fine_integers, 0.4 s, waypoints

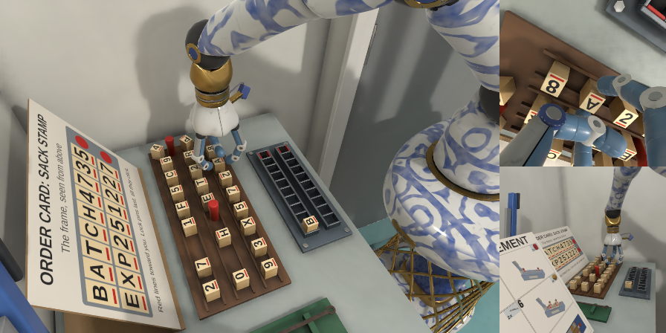R 467 -264 42, 1 -1 -100, 4 100 -1, 36, tips 0 29 102, 21 12 147, -22 13 147. Base. Camera 627 233 568, -29 -62 -73, -91 42 1
46747,-26397,4192,555,31355,-181,3605,0,2870,10242,2126,1217,14674,-2151,1252,14691,0,0,0

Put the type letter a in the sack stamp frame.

46748,-26396,4198,555,31355,-183,2841,0,2818,10193,1626,917,14674,-1651,952,14691,6,-13,1
